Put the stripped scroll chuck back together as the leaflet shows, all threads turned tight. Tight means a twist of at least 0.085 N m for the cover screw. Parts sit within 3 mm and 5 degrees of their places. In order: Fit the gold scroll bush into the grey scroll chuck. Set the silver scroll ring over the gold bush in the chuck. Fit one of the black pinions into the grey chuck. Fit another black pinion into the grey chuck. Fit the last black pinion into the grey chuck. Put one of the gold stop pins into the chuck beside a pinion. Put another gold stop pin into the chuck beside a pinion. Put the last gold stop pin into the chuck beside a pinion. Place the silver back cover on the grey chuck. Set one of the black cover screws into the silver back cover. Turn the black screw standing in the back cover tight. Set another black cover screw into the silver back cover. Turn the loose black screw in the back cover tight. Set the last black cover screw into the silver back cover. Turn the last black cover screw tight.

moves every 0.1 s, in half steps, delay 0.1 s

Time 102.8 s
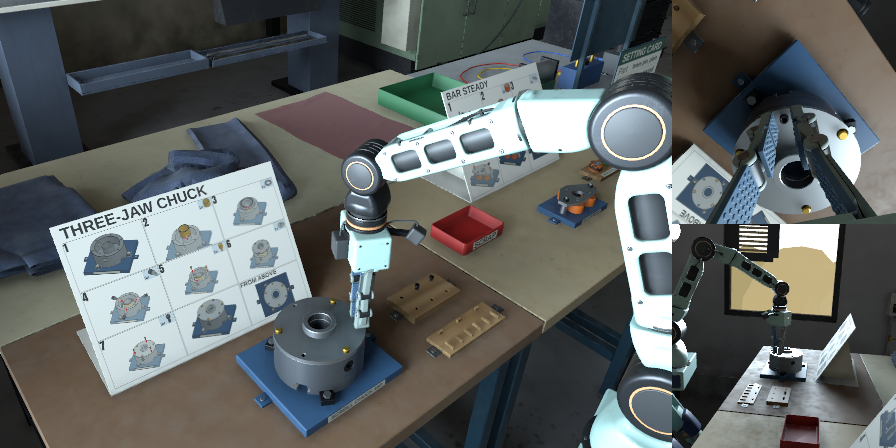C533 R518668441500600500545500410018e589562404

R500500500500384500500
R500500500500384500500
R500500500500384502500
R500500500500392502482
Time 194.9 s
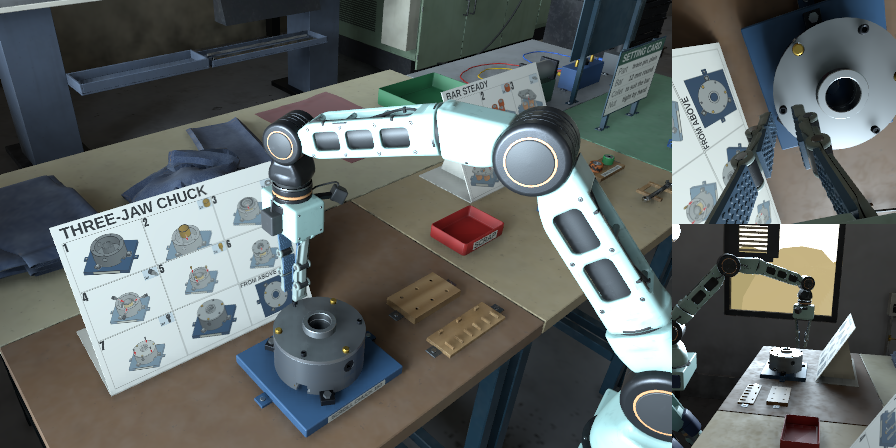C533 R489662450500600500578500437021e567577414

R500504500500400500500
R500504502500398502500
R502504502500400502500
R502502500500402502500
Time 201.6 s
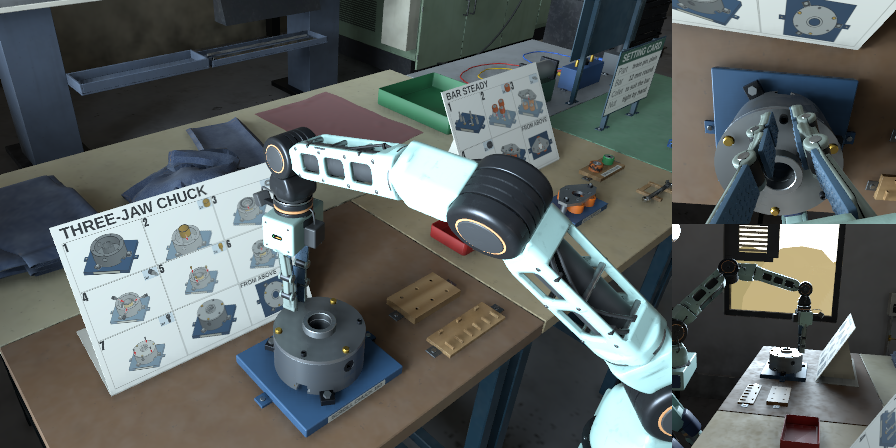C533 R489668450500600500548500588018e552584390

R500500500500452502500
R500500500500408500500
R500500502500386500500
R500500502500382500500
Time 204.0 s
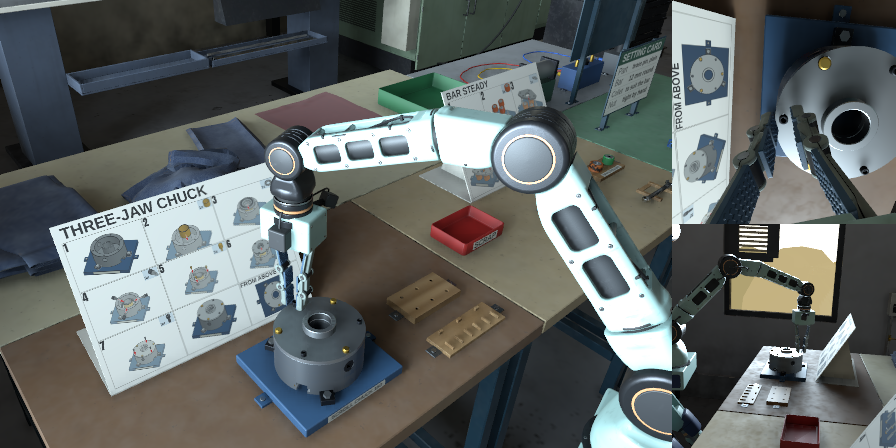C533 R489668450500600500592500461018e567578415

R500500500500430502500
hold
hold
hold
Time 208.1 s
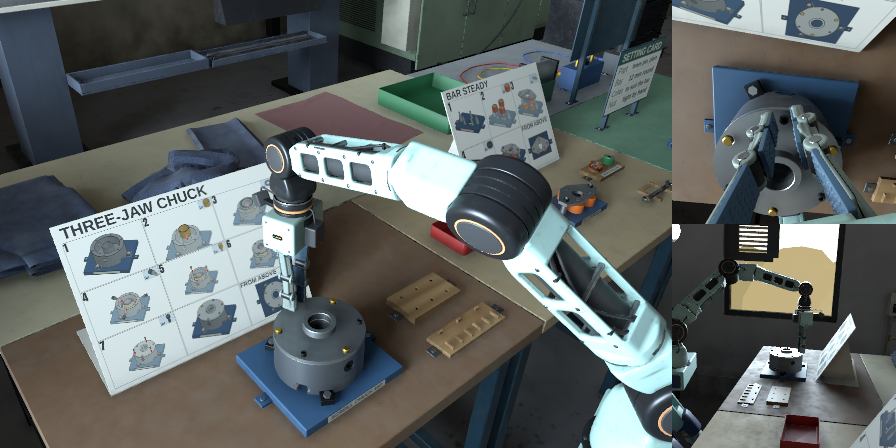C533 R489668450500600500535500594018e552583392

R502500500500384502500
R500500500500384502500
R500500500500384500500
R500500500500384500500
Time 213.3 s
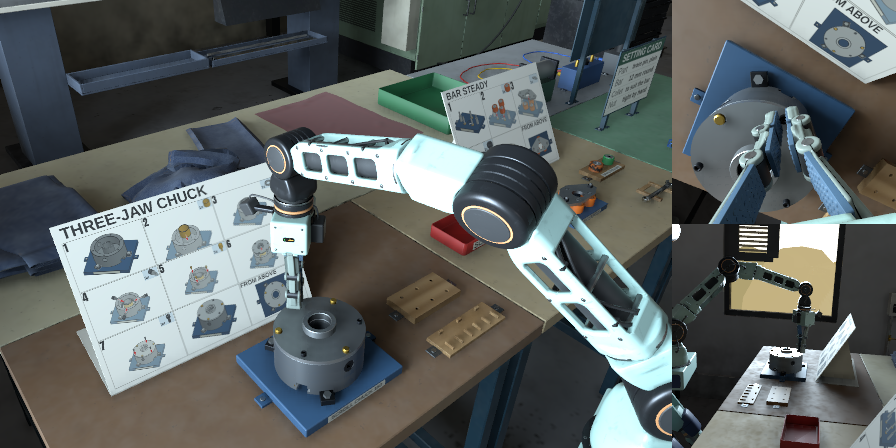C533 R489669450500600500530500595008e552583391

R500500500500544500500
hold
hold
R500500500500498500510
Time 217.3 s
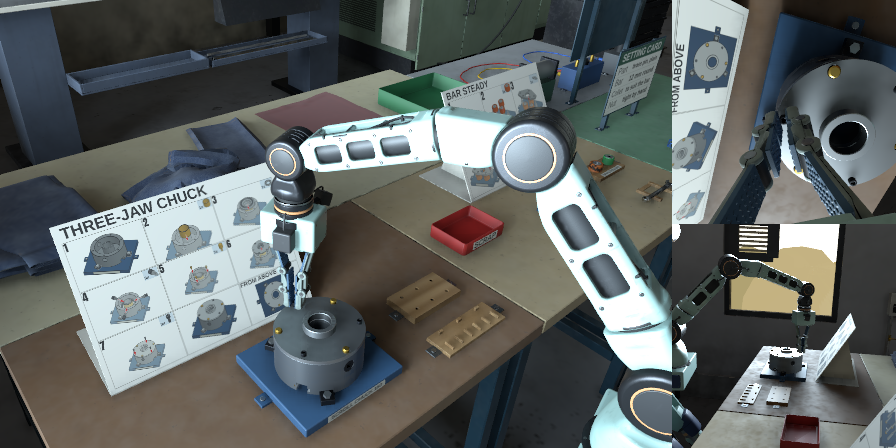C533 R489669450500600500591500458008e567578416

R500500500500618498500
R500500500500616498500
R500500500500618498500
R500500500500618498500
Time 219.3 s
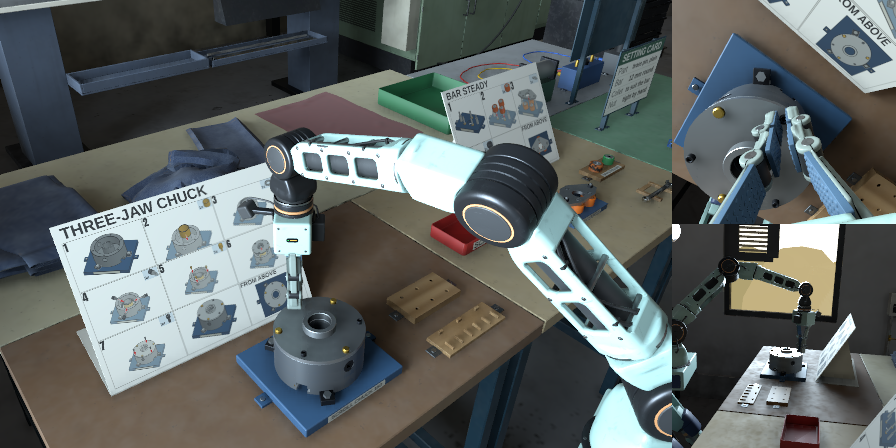C533 R489669450500600500509500600008e554582394

R500500500500568500500
hold
R500500500500504498500
Re494504494
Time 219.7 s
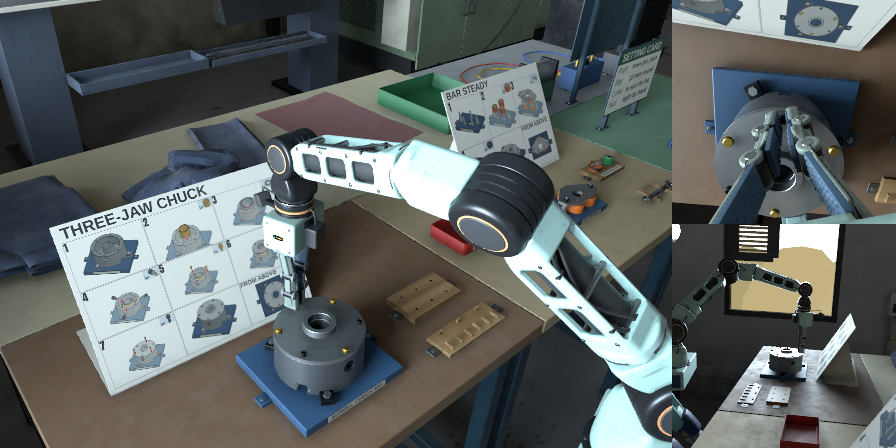C533 R489669450500600500548500588008e552583391

hold
hold
R500500500500498500510
hold
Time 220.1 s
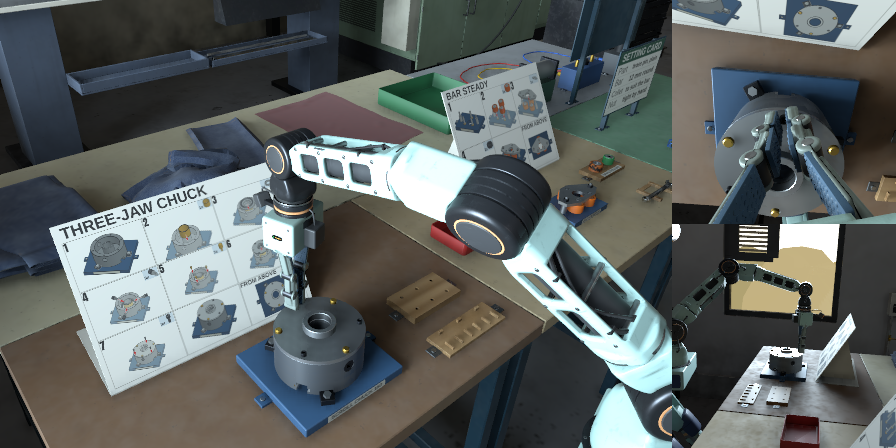C533 R489669450500600500548500588008e551584390

hold
hold
R500500500500494500500
R500500500500452500500
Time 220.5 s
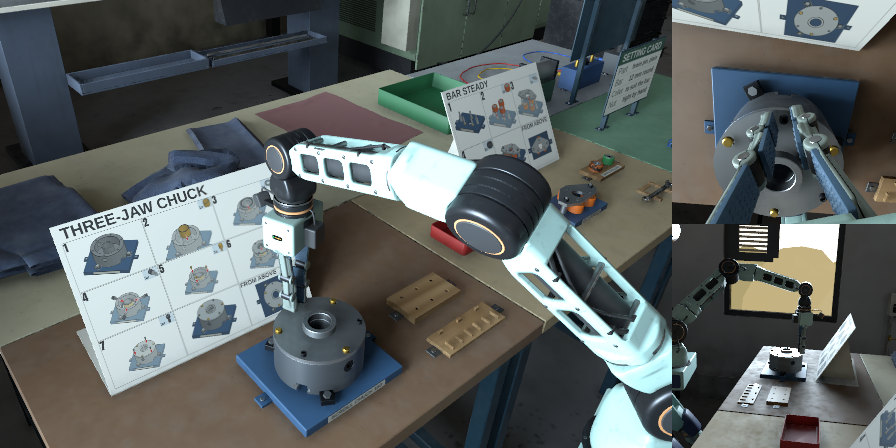C533 R489669450500600500547500588018e551584390

R500500500500408502500
R500500500500388502500
R500500500500384502500
R500500500502382502500
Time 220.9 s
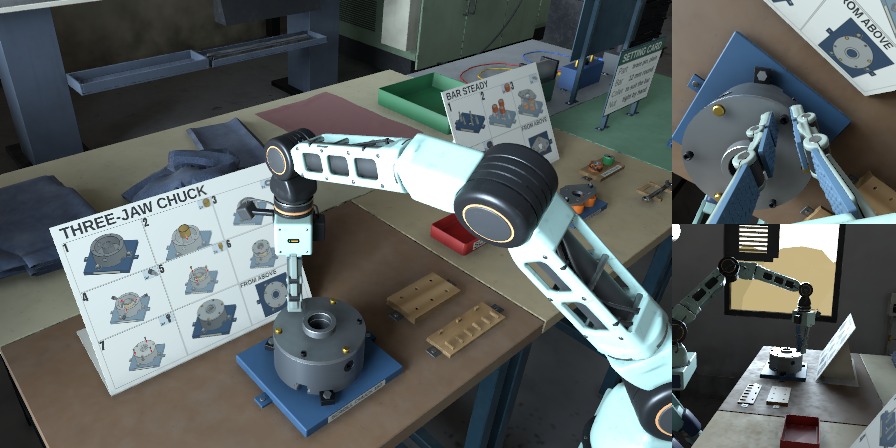C533 R489669450500600500483500599018e554582393

R500500500502382500500
R500498500500384500500
R500500500500382500500
R502500500500384502500
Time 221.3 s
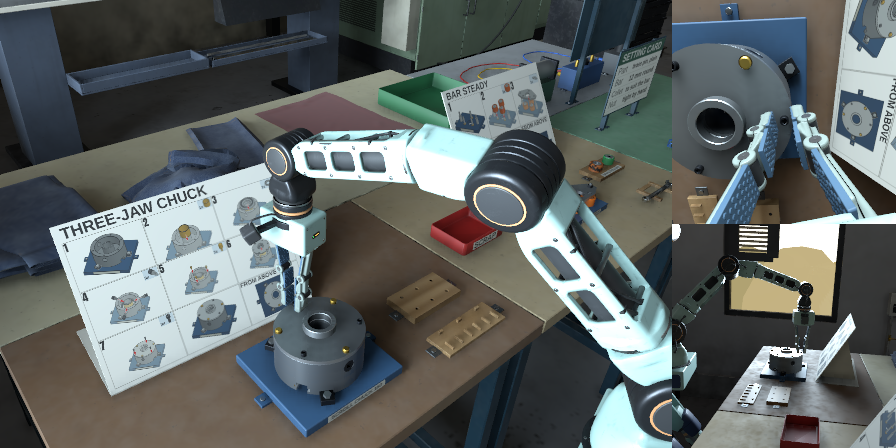C533 R489669450500600500408500540018e558579399

R500500500500384502500
R500500502500384500500
R500500500500384500500
R500500500500384500500
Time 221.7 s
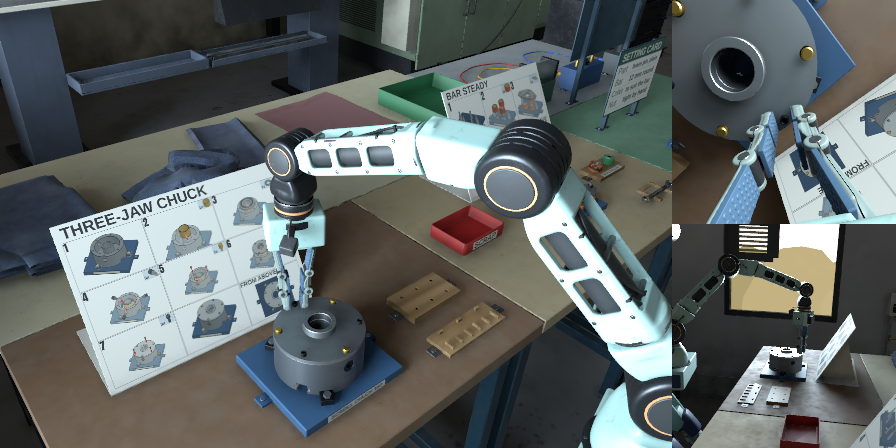C533 R489669450500600500406500466018e560578403

R500500500500382500500
R500500500500384502500e509498515
R500500500500384502500
R500500500500384500500
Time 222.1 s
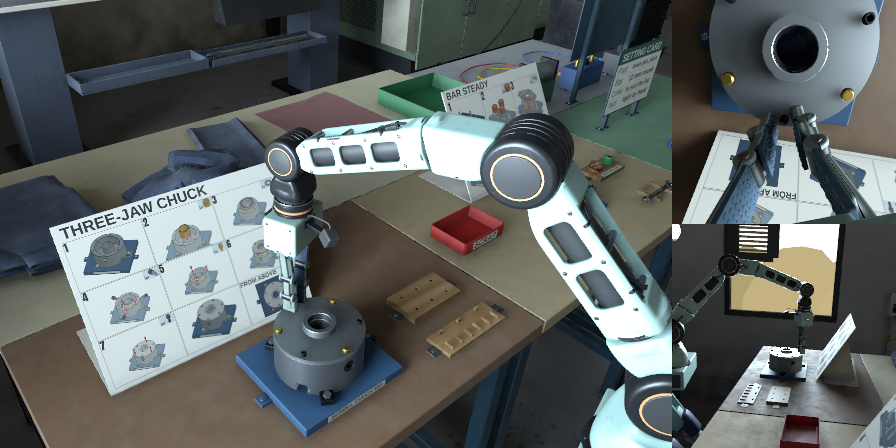C533 R489669450500600500466500406018e562578407

R500500502500382500500
R500500500500382500500
R500500500500386502500
R500500500500386502500
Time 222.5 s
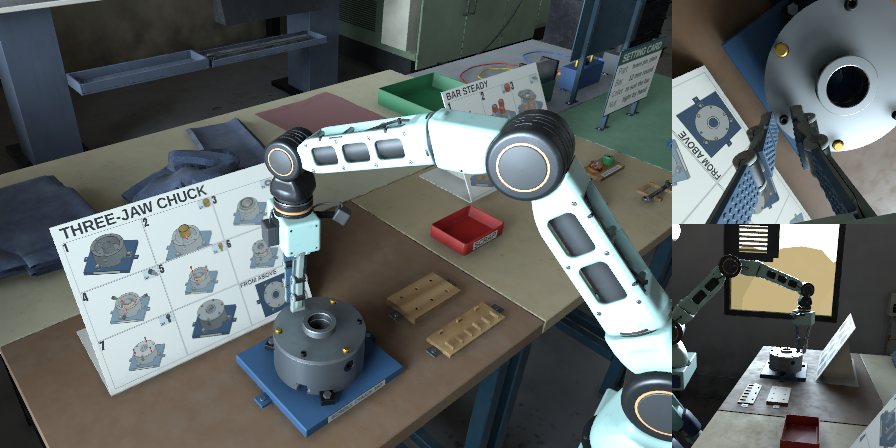C533 R489669450500600500559500419018e565578413

R500500500500382500500
R500500498500382500500
R500500500500390502482
R500500500500432502500
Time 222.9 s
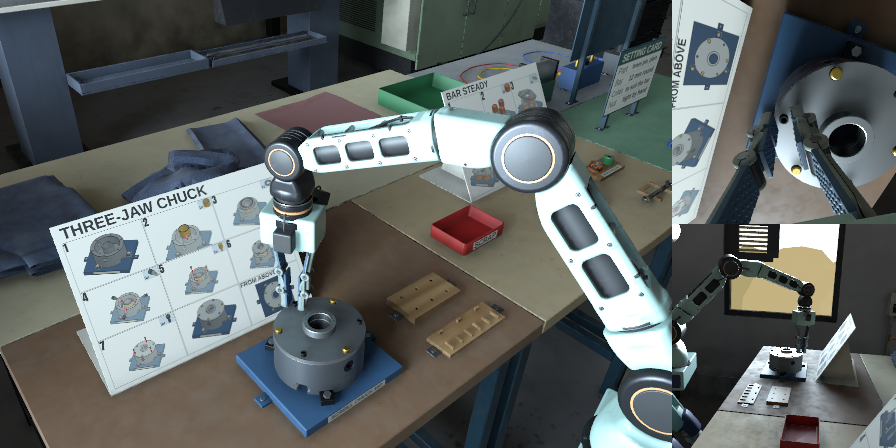C533 R489669450500600500598500483018e567578416

R500500500500476500500
hold
R500502500500508500500
R500502500500550500500
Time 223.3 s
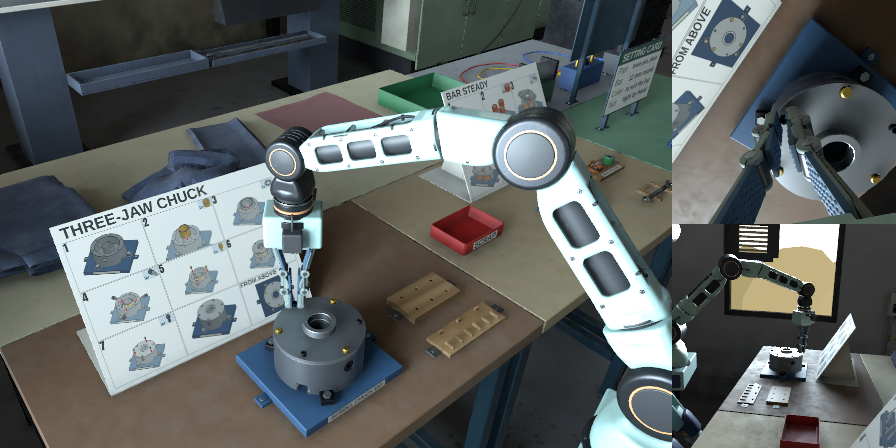C533 R489669450500600500600500501008e568578418

R500502498500594500500
R500502498500614498500
R500502500500614498500
R500502500500616498500
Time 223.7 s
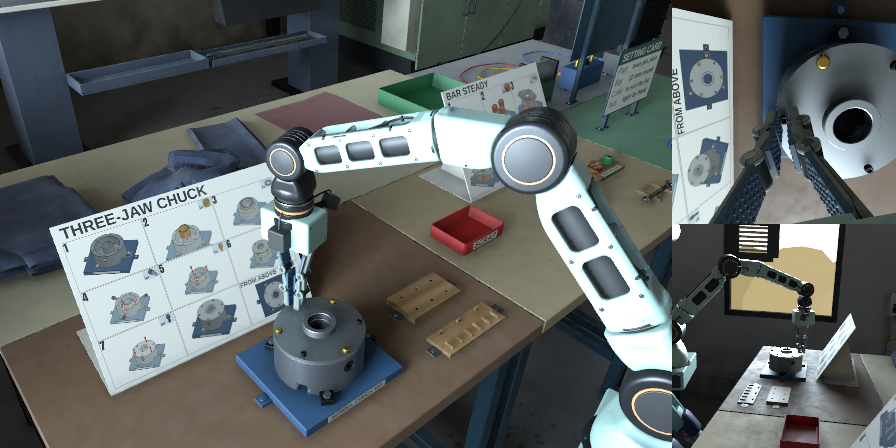C533 R489669450500600500572500431008e566578414

R500502500500616500500
R500502500500618500500
R500502500498618498500
R500502500498618498500
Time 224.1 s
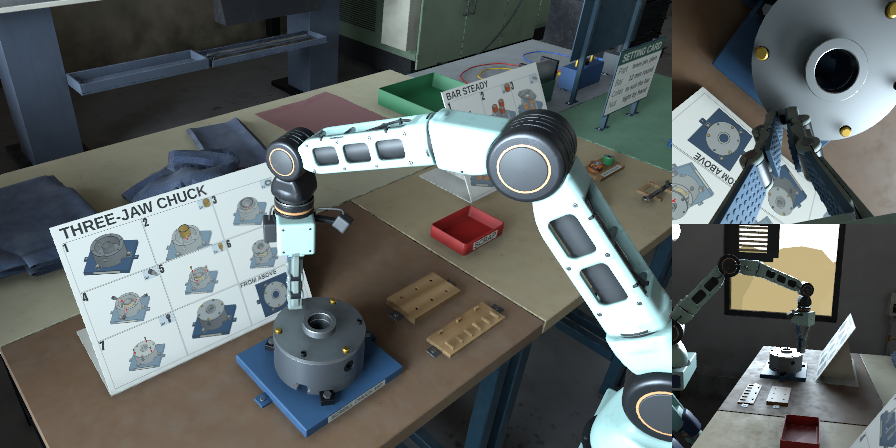C533 R489669450500600500504500400008e565577410

R500502500500616498500
R500502500500616498500
R500502500500616498500e485504471
R500502500500618500500
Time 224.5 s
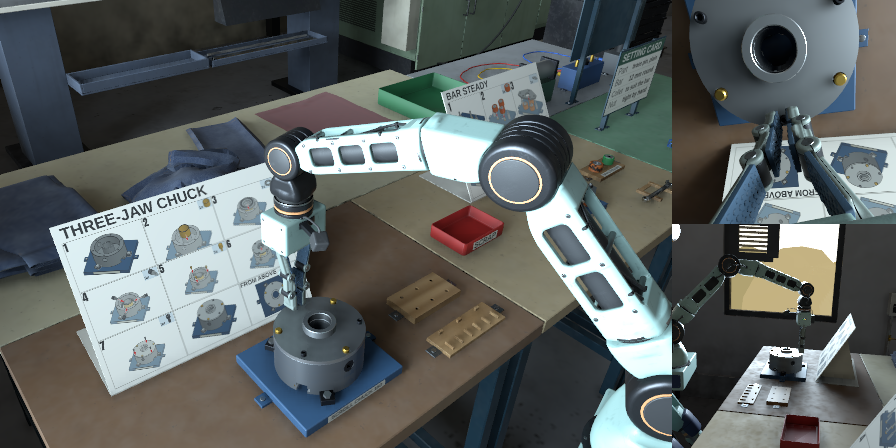C533 R489669450500600499427500432008e562578406

R500502500500618498500
R500502500500616498500
R500502500500616498500
R500502500500616498500
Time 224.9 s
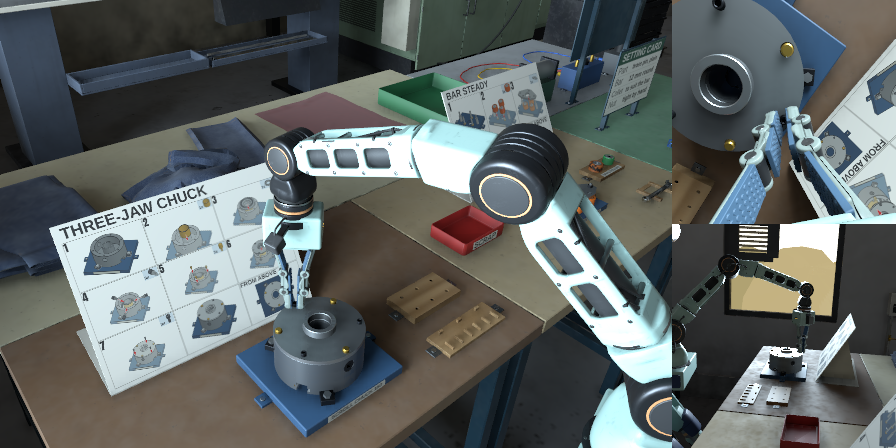C533 R489669450500600500403500523008e558579400

R500500500500618498500
R500500500500618498500
R500500500502616498500
R500500500502616498500
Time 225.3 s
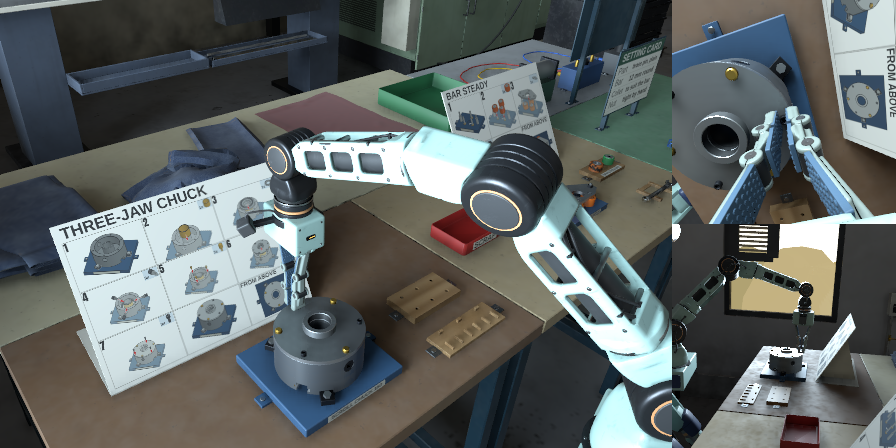C533 R489669450500600500455500589008e555581396

R500500500500618500500
R500500500500616500500
R500500500500608498500
R500500500500568498500
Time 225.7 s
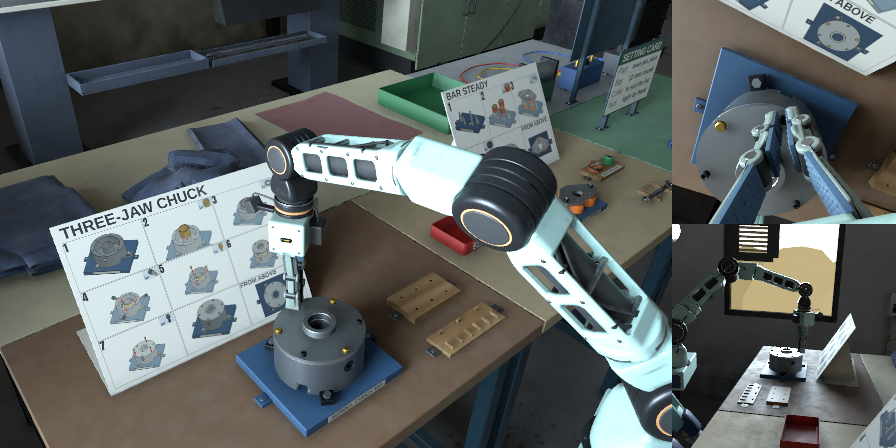C533 R489669450500600500538500592008e552583391

hold
hold
R500500500500500500500
hold
R500500500500500500510
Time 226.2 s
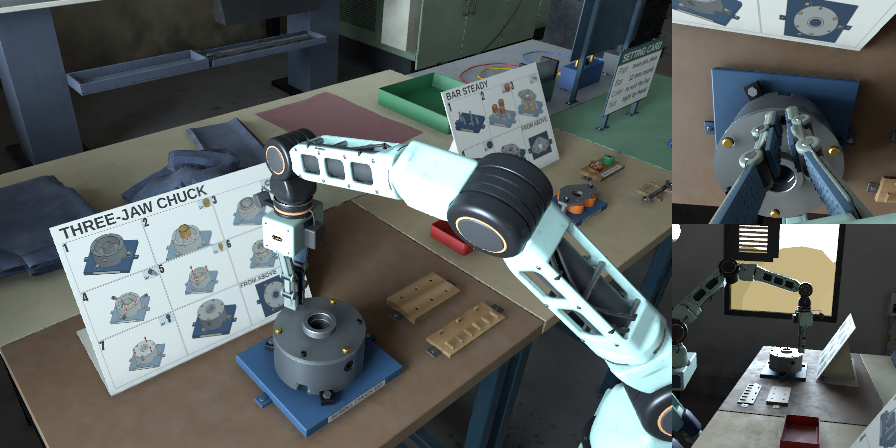C533 R489669450500600500548500588008e552584391

hold
hold
hold
R500500500500492500500
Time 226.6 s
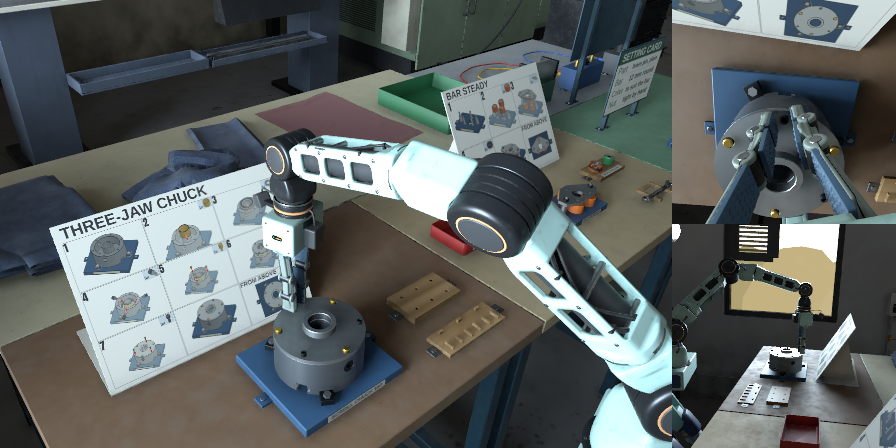C533 R489669450500600500548500588018e552584391

R500500500500452500500
R500500500500408500500e509492511
R500500500500386502500
R500500500500384502500
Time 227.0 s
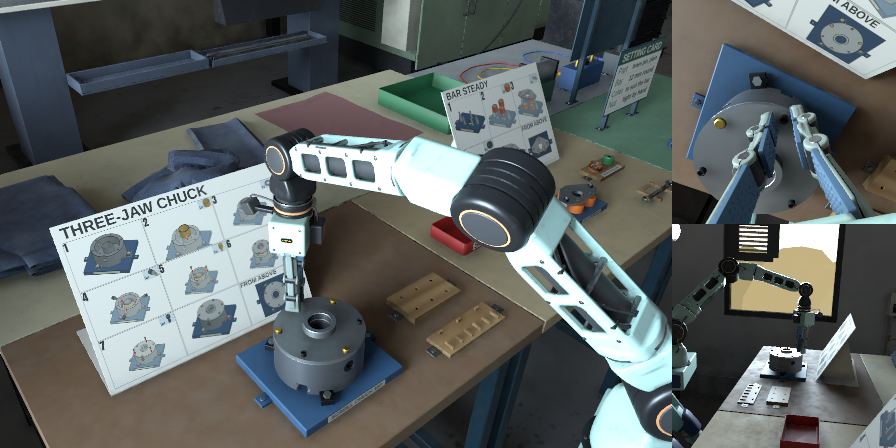C533 R489669450500600500493500600018e553582393

R502500500500384502500
R500500500500384500500
R500500500500382500500
R500500500500384502500
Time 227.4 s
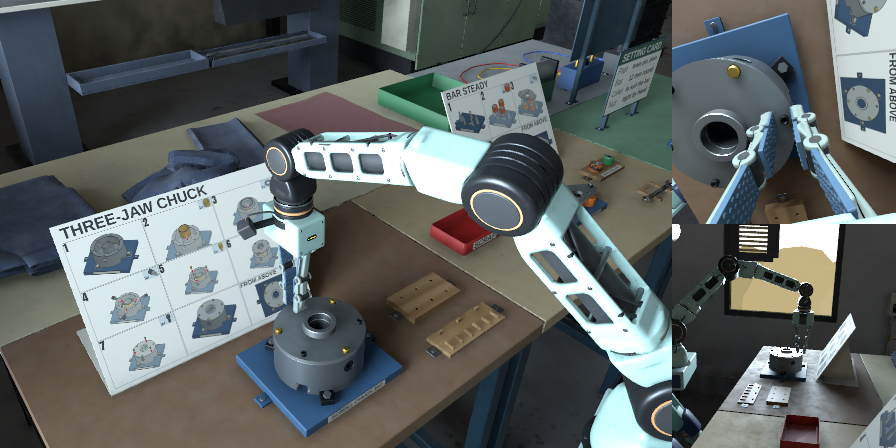C533 R489669450501600500426500568018e556580397

R500500500500384502500
R500500500500384502500
R500500500500384502500
R500500500500382500500
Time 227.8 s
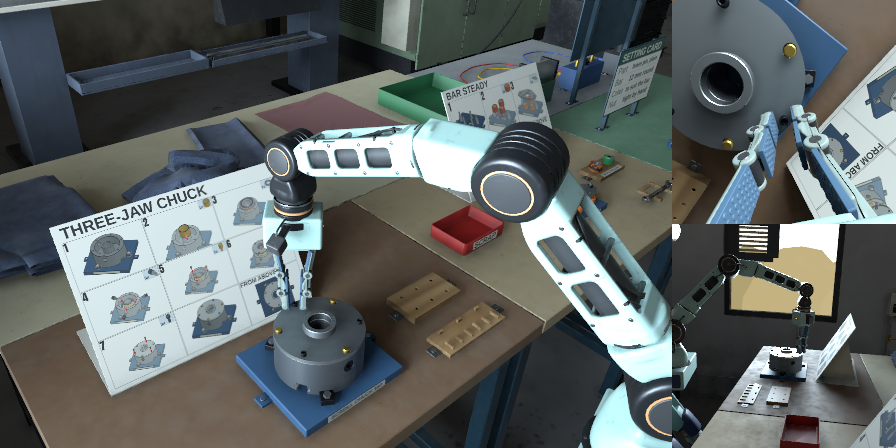C533 R489669450500600500403500476018e560578403

R500500500502384500500
R500500500500384500500
R500500500500384502500
R500500502500384502500
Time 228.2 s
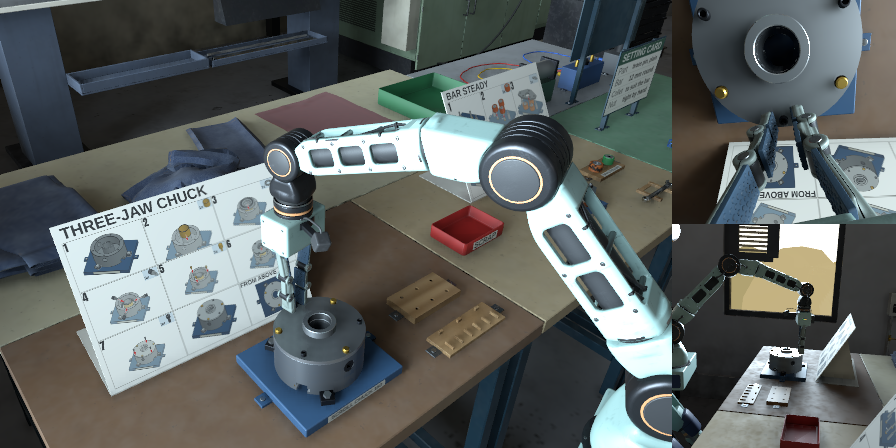C533 R489669450500600500447500415018e562578406

R500500500500384500500
R500500500500384500500e507502514
R500500500500382500500
R500500500500384502500
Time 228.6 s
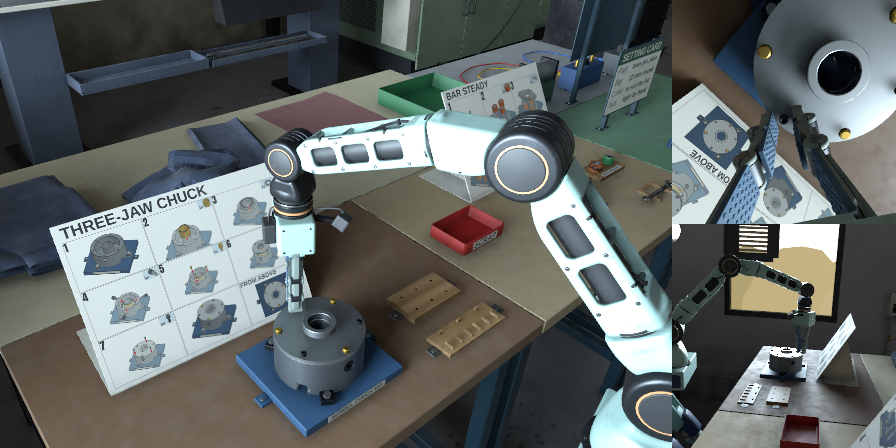C533 R489669451500600500530500405018e564578411

R500500500500384502500
R500500500500382500500
R500500498500382500500
R500500500500392502482
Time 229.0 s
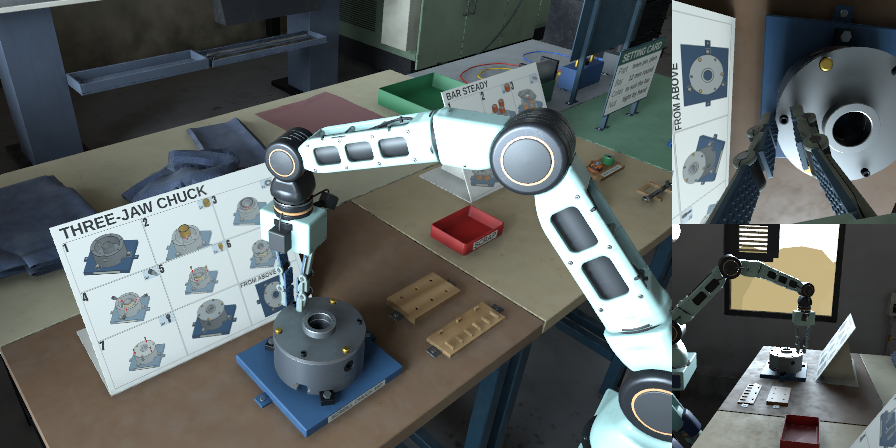C533 R489669450500600500596500473018e567578416

R500500500500434502500
R500500500500476500500
hold
R500502500500508500500
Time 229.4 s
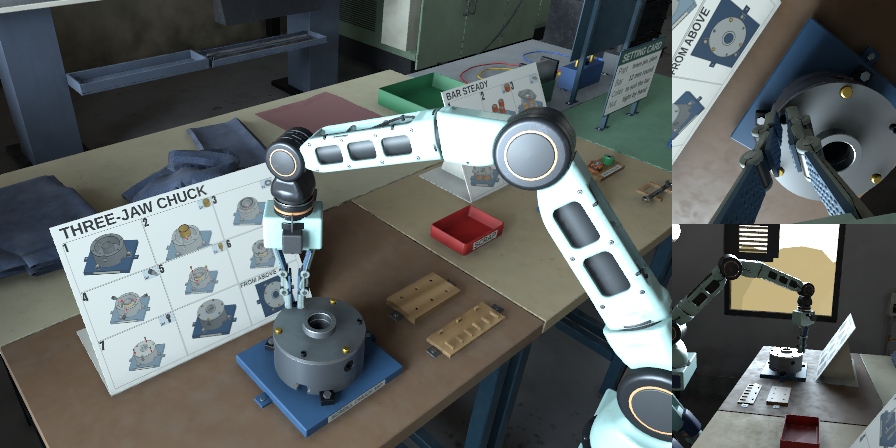C533 R489669450500600500600500502008e568578418

R500502500500546500500
R500502500500586500500
R500502500500606498500
R500502500500608498500
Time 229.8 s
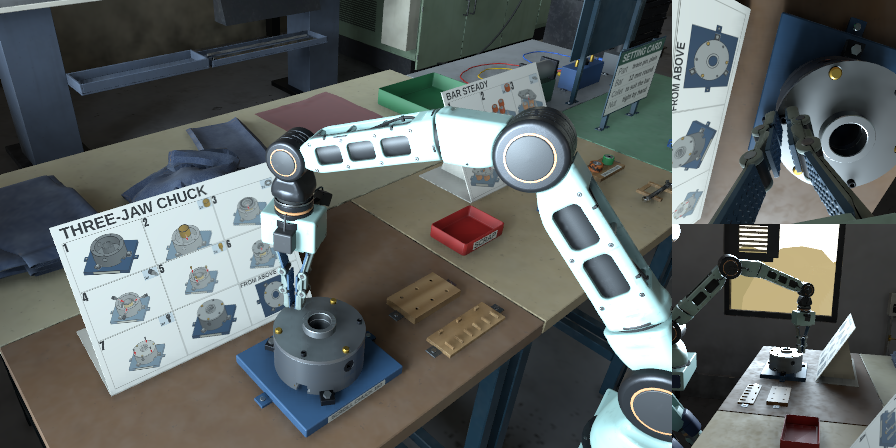C533 R489669450500600500592500461008e567578416

R500502500500610498500
R500502500500608500500
R500502500500610498500
R500502500500610498500
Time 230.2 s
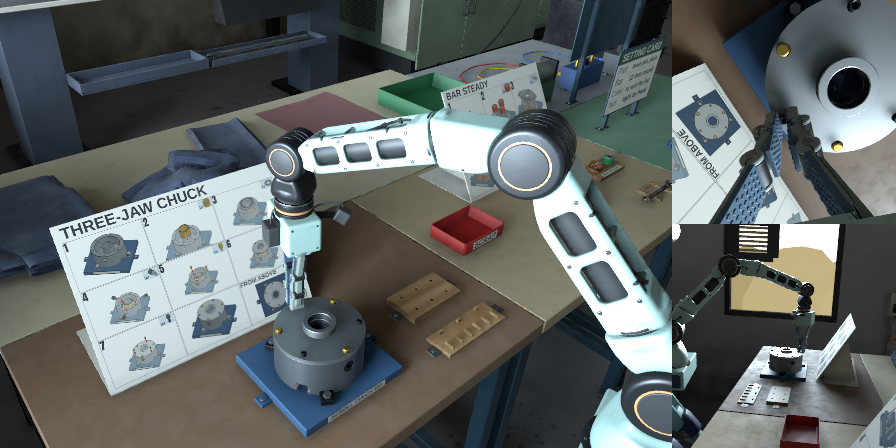C533 R489669450500600500534500406008e565578412

R500502500500610498500
R500502500500610500500
R500502500500610500500
R500502500500608500500
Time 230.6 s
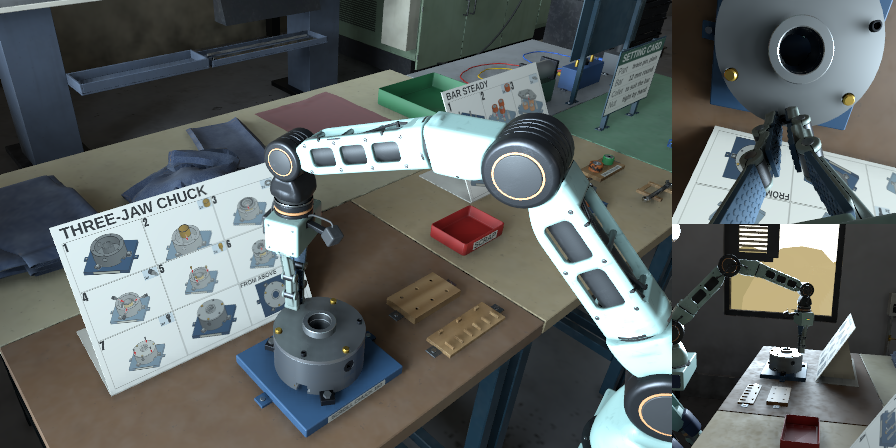C533 R489669450500600500454500411008e563578408

R500502500500608498500
R500502500500610498500e483506475
R500500500500608500500
R500500500500610500500
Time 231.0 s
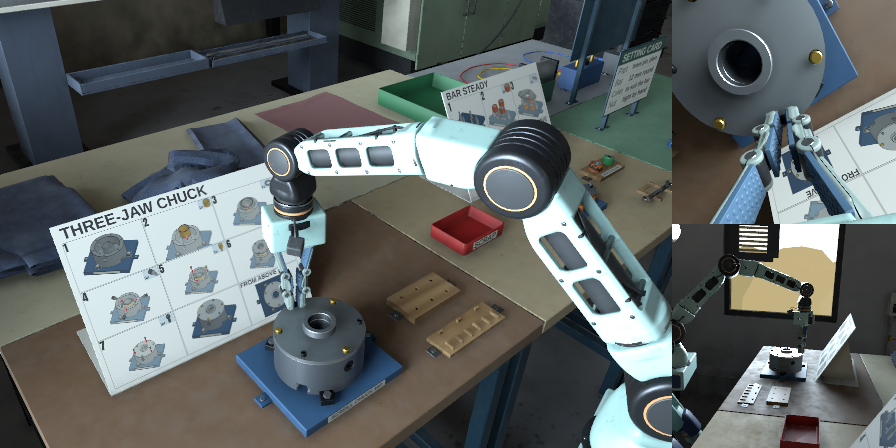C533 R489669450500600500402500483008e560578402

R500500500500610498500
R500500500500610498500
R500500500500608500500
R500500500500608500500
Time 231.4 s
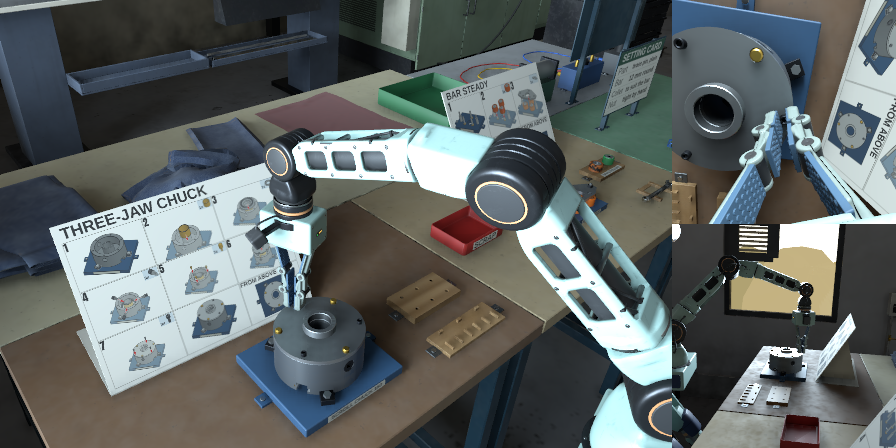C533 R489669450500600500420500561008e557580398

R500500500500608498500
R500500500500602498500
R500500500500562500500
R500500500500522500500
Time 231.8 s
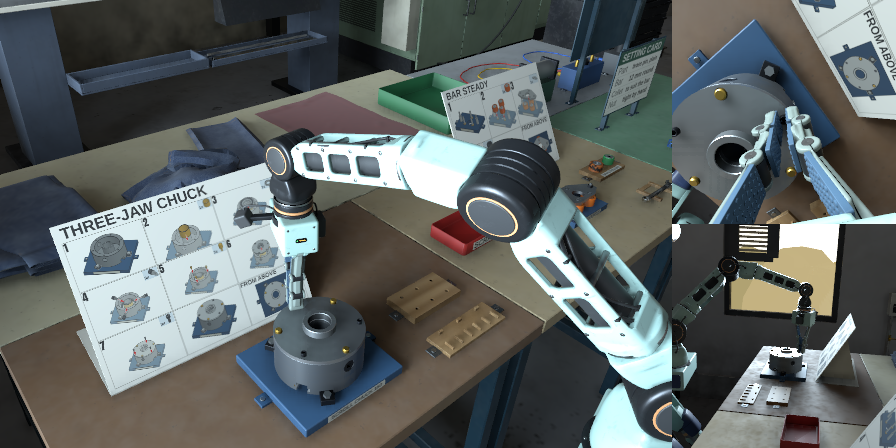C533 R489669450500600500475500597008e555581395

hold
hold
R500500500500528500500
R500500500500554500500
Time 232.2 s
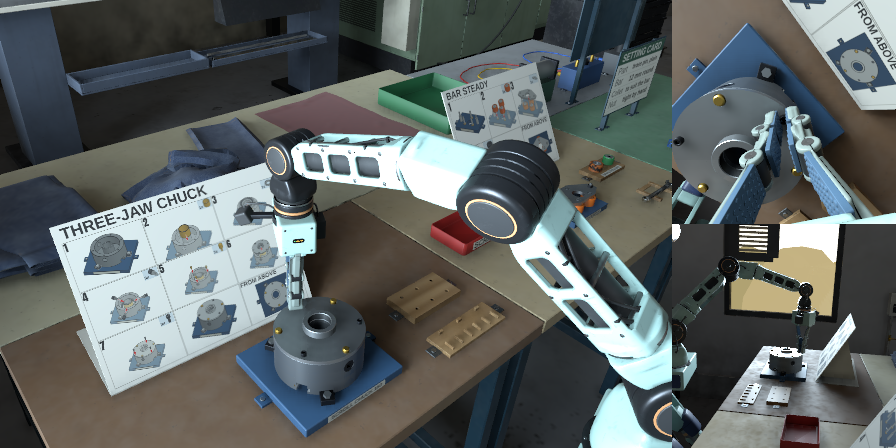C533 R489669450500600500485500599008e554582394

R500500500500564500500
R500500500500566498500e487510481
R500500500500566498500
R500500500500562500500
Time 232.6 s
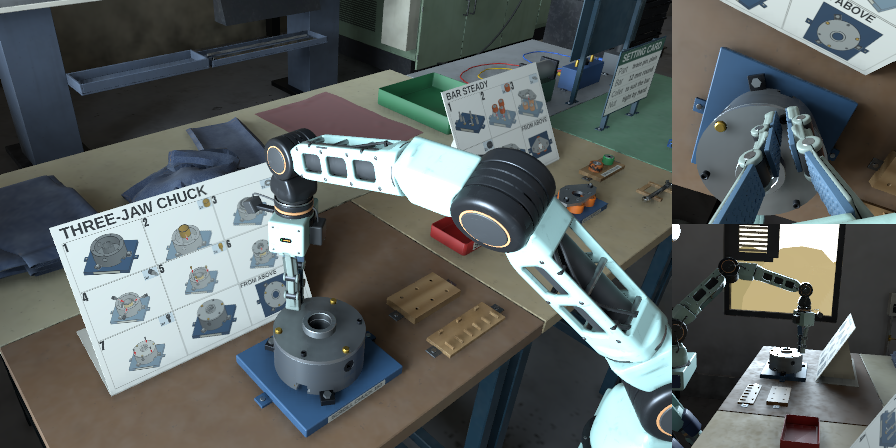C533 R489669450500600499532500595009e552583391

R500500500500538500500
R500500500500514500500
hold
hold
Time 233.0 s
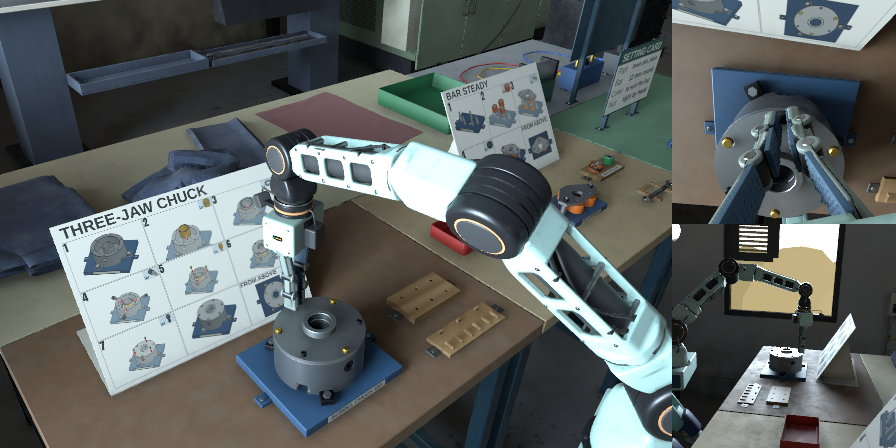C533 R489669450500600500548500588009e551584390

R500500500500500500510
R500500500500500500509
hold
hold
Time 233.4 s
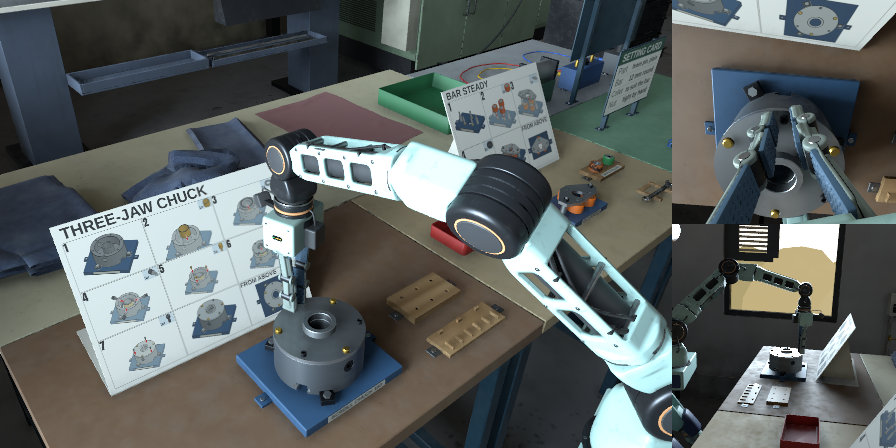C533 R489669450500600500548500588018e551584390

hold
hold
R500484500502494504503
R500468500501488512513
R500460500501478524500
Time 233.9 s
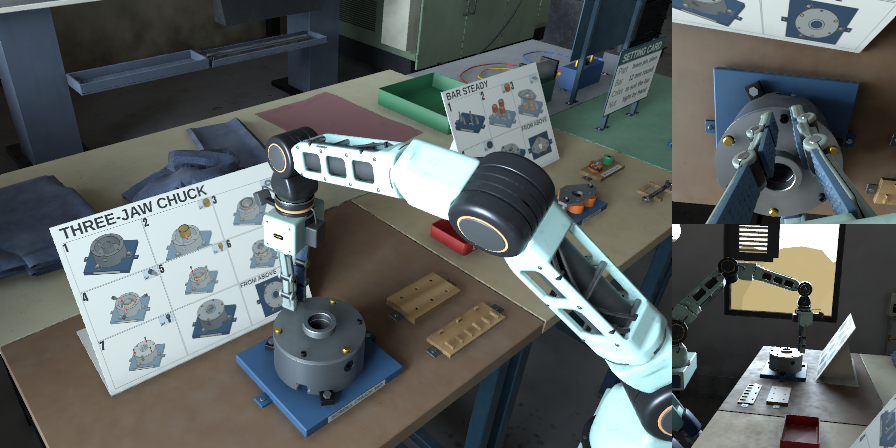C533 R489667450498600500546501589020e552583390

R498464500500470534516
R498462500502464538500
R496460498502462542514
R498460500502462542500
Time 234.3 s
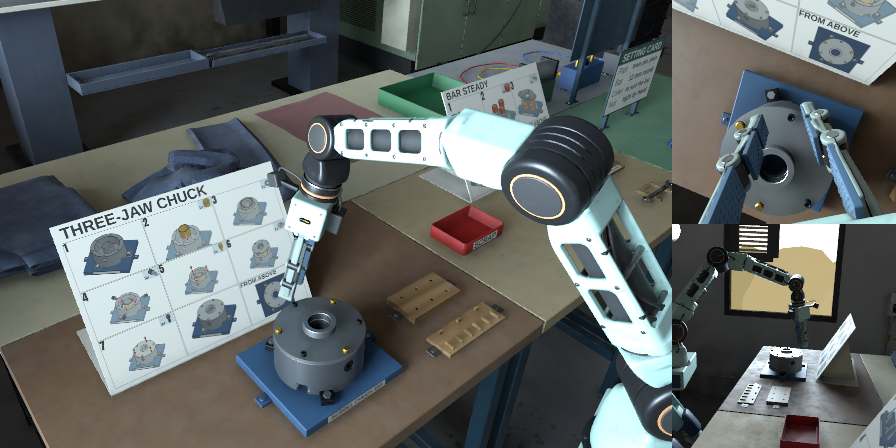C533 R488659450473596497522509597042e565572390

R498462500502464540515
R498462500500462540500
R498460500500462542515
R498460500500462542500
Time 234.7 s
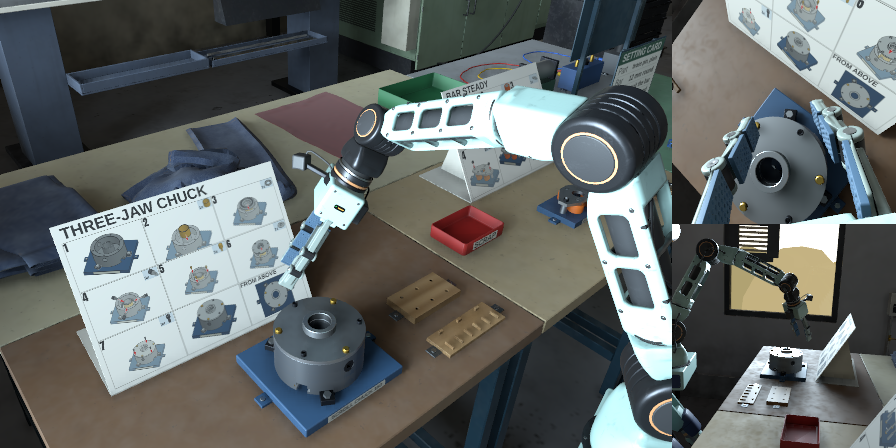C533 R488651450447584486491510599063e579565396

R498462500502462540511
R498468500502466536500
R498474500500474530503
R498482498501482520500
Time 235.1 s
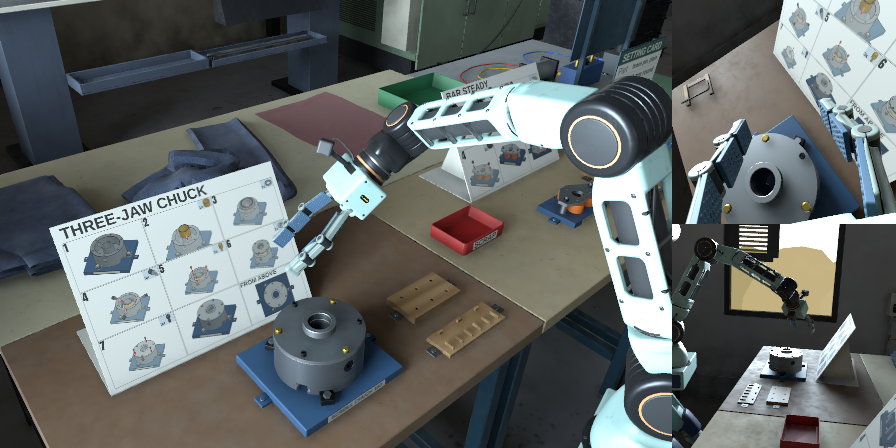C533 R488643450431567471464503593079e583564402

R500488500499490512500
hold
R500498500500498502500
R500500500
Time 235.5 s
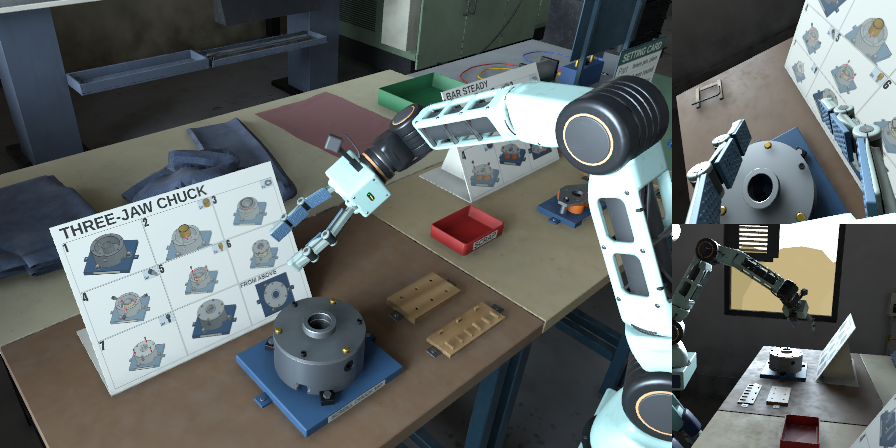C533 R488641450428561466458500591080e583565405

hold
hold
hold
hold
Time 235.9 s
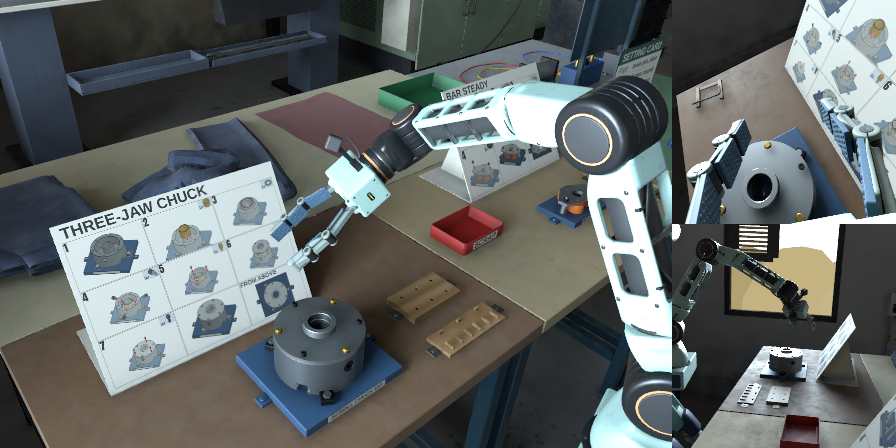C533 R488641450428561466457500590080e583565405

hold
hold
hold
hold
